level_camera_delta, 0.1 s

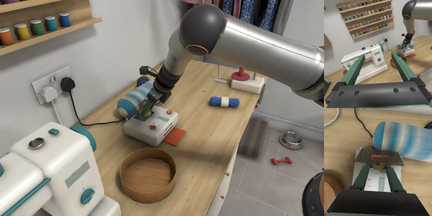R -72 496 692, -43 87 25, 51 1 86, 43. L 70 219 78, -66 7 75, 75 18 64, 80. Camera 580, -2 57 82, 100 3 0

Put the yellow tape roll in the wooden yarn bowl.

R521480471500500500495 L500500500
